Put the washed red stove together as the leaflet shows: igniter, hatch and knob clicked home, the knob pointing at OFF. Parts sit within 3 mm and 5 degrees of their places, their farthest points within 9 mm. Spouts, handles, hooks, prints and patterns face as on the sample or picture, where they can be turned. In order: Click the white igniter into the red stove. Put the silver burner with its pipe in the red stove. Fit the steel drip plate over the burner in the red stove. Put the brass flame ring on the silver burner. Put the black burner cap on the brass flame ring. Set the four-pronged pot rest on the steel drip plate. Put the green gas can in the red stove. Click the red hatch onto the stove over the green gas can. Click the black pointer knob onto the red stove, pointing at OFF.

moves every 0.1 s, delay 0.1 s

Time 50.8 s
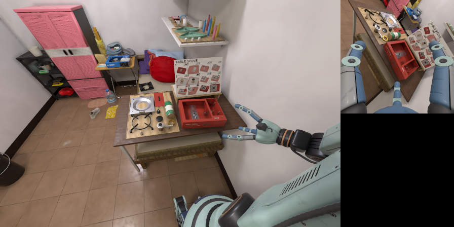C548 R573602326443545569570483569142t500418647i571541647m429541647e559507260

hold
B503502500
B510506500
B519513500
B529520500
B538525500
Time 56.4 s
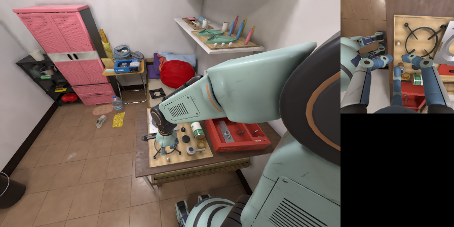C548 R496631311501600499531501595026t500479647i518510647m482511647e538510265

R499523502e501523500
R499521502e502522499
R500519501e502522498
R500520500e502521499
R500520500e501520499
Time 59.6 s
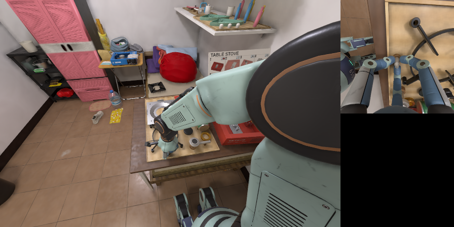C548 R497642311500600500530500595012t500486646i512507647m488507647e535513270

Rt500499500i499499500m502499500
Rt500503498i495497497m505497497
Rt500508496i490494494m510495494
Rt500512494i486492491m513493491
Rm513493492
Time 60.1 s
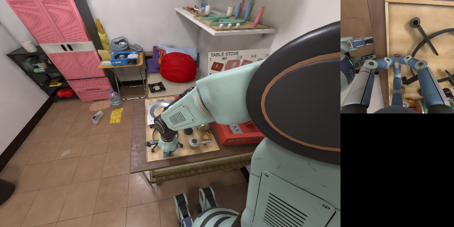C548 R497642311500600500530500595008t500487646i510505646m489506646e535513270

Rt500510495
Rm512493493
hold
R500499500
R500491500
R501482500
R506470501503501502500
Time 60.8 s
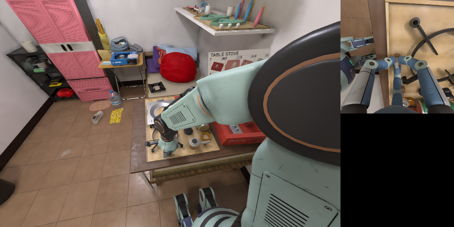C548 R497640311500600500530500595007t500488646i509505646m490506646e536513269

R512461504507502504500
R525462508509504505500i489492493m511491493
R536467512511505505500
R544476514511505504500
R548483516510505502500
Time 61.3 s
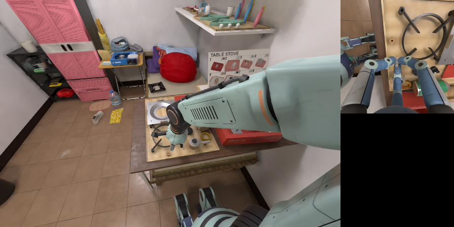C548 R507622315493599513536490593007t500488646i509506646m490506646e549507251

R550489517509506500500
R550493518508506499500
R550496518506505498500
R551498518505506497500
R551500518505506496500
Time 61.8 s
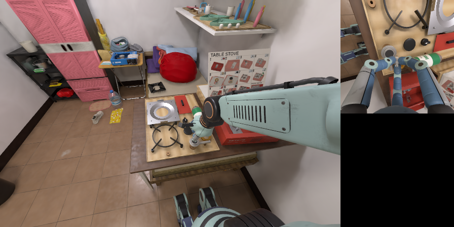C548 R533616324493595529545477587007t500488646i509506646m490506646e551505238

R552501518504506496500
R552500518502506496500t500511494i490491493m510491493
R552500519499506496500
R551501518496506497500
R552502519493506498500
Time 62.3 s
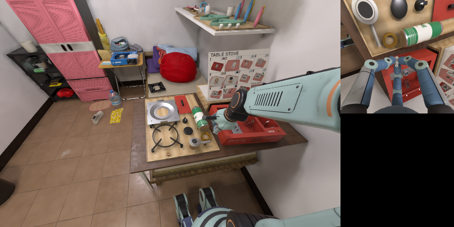C548 R561616333501594534552471580007t500488646i509505646m490506646e547506244

R551504519490506499500
R551506520488505500500
R550510520486505502500
R550514519485505503500m509490493
R542521516488505503500
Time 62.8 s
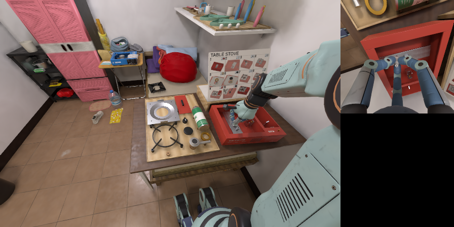C548 R591618344503599511561489579007t500488646i509505646m490506646e558514274

R533526512491504502500
R519524506495502501500
R507519503i491491494m509491494
R501511500
hold
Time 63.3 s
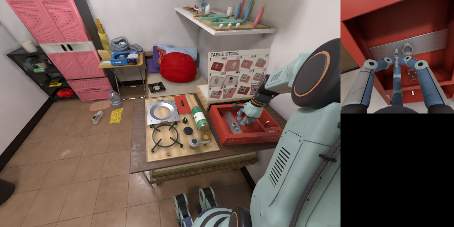C548 R603629348499600499565501576007t500487646i509505646m490505646e566521286

R500500500
hold
R500500500t500515492i488490492m512489491
R501502499t500523486i479484483m522484483
R501503499500500501500t500526482i474482478m526481477
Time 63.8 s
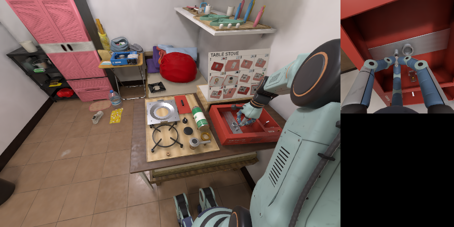C548 R603630348500600500565500576006t500487646i508505646m490505646e566521286

R501504499
R500505500t500526482
R500505500t500526483
R500500500
hold
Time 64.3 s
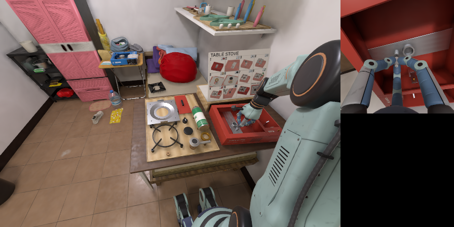C548 R603631348499600500565501576005t500488646i508504645m491505645e567522287

hold
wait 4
R500499500
R500498500
R500498500
R499499499
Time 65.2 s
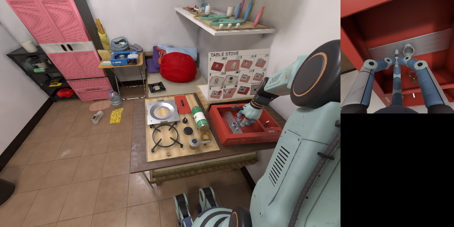C548 R603631348499600500565501576005t500488646i508504645m491505645e566522286

R499501499
R500503500i476481479m525481479
R500505500
R500506500
R500500500
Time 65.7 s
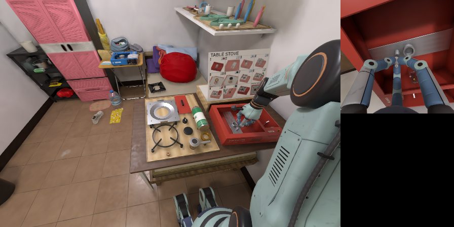C548 R603631348499600500565501576005t500488646i508504645m491505645e566522286

hold
hold
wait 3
R500500500
R500499500
R500498500
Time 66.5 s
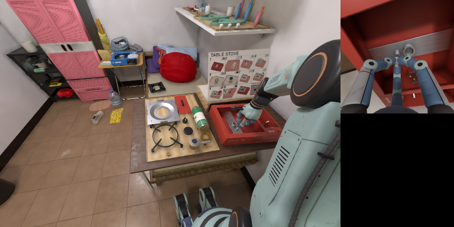C548 R603631348499600500565501576005t500488646i508504645m491505645e566522286

R500499501
R500502501
R500505500
R500506500
R500506500
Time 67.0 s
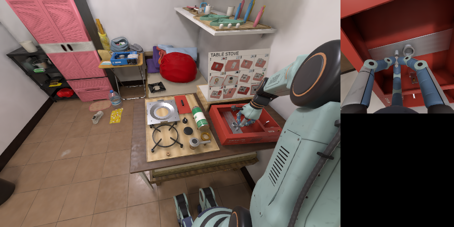C548 R603632348499600500565501576005t500488646i508504645m491505645e567522287

R500505500
R500503500
Rt500527482m524481479
hold
hold
R500506500t500532477i472479474m528479474
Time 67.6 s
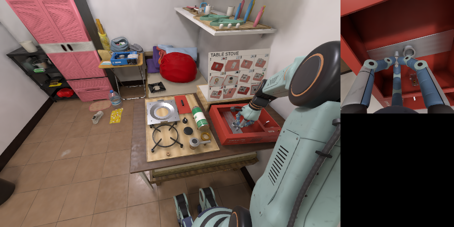C548 R603633348499600500565501576005t500488646i508504645m491505645e567522287

R500510500t500536470i466476464m534476464
R500513500t500537469i465476463m535476463
R501515500t500534474i462478458m538478459
hold
hold
R501510500
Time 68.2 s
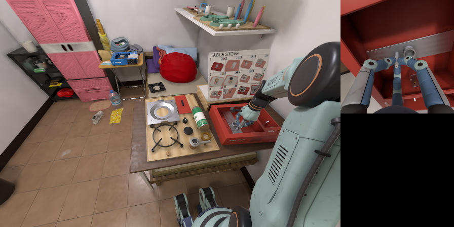C548 R603634348499600501565500576004t500489645i507504644m491505644e567523288

R501505500
R501502500
R501499500
R501498500
hold
hold
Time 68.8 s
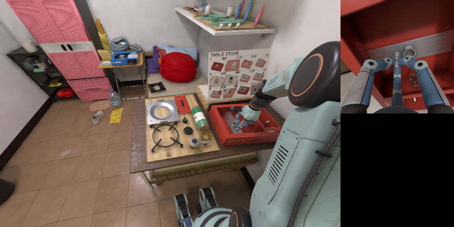C548 R603634348499600500565501576005t500488645i508505645m491505645e567522287

R501499500t500519489i477487483m523487483
R501500500t500499500i499500500m501500500
Rt500498500i501501500m499501500
Rt500497500i503502500m497502500
Rt500498499
hold
R500499500t500495500i506503500m495503500
R500491500t500482501i517510501m484509501
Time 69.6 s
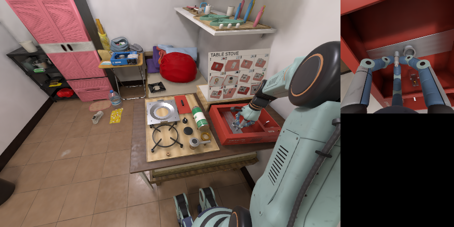C548 R603634348499600500565501576013t500484645i511507645m488507645e567522287

R498481500t500476501i523513501m477513501
R491470497503501499500i519511501
R482465493507502498500
R468471487511503497500t500497500m495503500
R456481483513504497500
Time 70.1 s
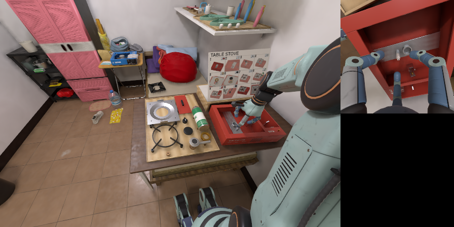C548 R597621346501600507566494575065t500459646i535520647m465520646e562517279

R450490481512505498500
R449495480509505500500
R449500481505504503500
R449503482501504504500
R448505482497504505500
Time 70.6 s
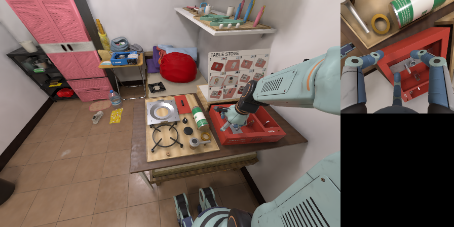C548 R571617336504597524572481567067t500459646i536521647m464521646e549507255

R448505482493504505500
R449506482488505504500
R449508483486505503500
R451509484487504501500
R457510486489503500500
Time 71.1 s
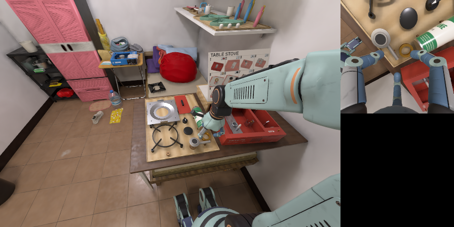C548 R543621326500600508578495562067t500458646i536521647m464521646e548507251

R471513490493502500500
R484513495
R494508498
hold
R500501500
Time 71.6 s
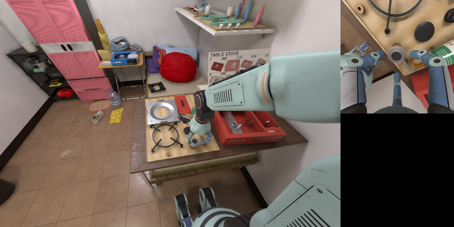C548 R532626322500600500580500560067t500458646i536521647m464521646e547508258

hold
hold
hold
R500506500500499500500t500502500i497498499m503498500
R500512499t500507499i490494498m509494499
R500516499500499500500t500503500i496498500m504498500
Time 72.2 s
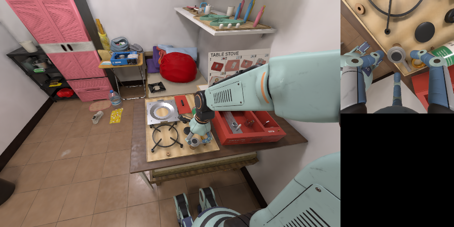C548 R532627322500600500580500560066t500459646i535520647m464521646e547508259

R500516500500499500500t500499501i502501501m499501501
R500515500
R500512500
R500507499
hold
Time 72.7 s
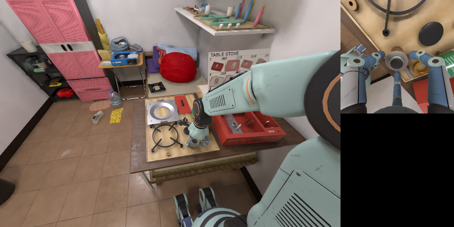C548 R532635322500600500579500561062t500460647i534519647m466520647e546510264

R500500500
hold
Rt500506500i495497500m505497500
hold
Rt500506500i495497500m505497500
Rt500506500i495497500m505497500
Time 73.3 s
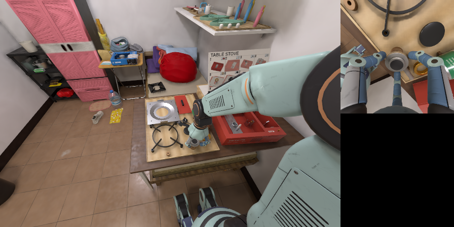C548 R532635322500600500579500561055t500465647i531518647m469518647e545510264

Rt500501500i495497500m505497500
Rt500505498i495497498m506497498
Rt500512496i487493495m513492495
Rt500518494i480489491m520488491
Rt500518493i479488490m521488490
Ri480488491
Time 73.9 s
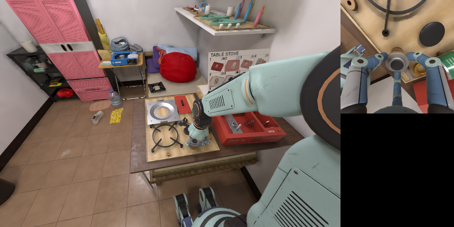C548 R532635322500600500579500561048t500468647i527516646m472516647e545510264

Rt500517494
Rm520487491
hold
R500498500t500520492i476485488m524485488
R500491500t500530486i465479478m535479477
R501482501t500531485i463478476m537477475
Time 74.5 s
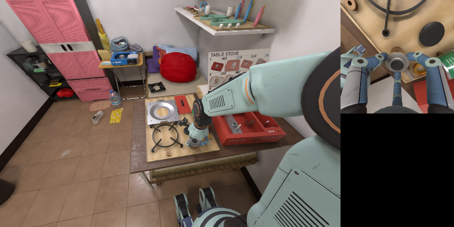C548 R532635322500600500579500561047t500469646i527516646m473516647e546510264

R508470504t500532484
R517463509
R529464515500501500500
R538472519500502500500
R544480522500502500500
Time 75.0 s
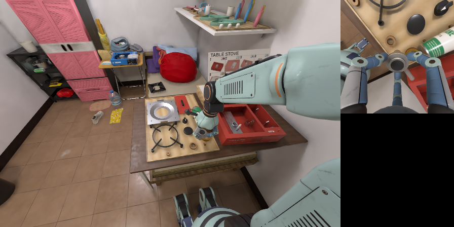C548 R541618326500600500580500561046t500469646i527516646m473516646e548508256

R547484524500502499500
R548487524500502499500
R549490524
R549493524501502499500
R549495525
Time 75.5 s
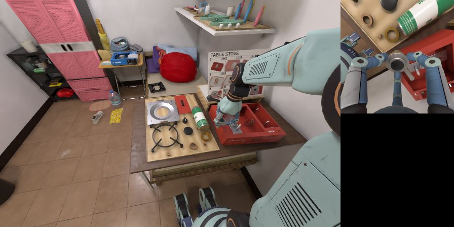C548 R567611339499600500581501558046t500469646i527516646m473516646e550509263

R549498525500502499500
R549502524500502499500
R548509524501502499500
R545517522501502499500
R535527518501502499500
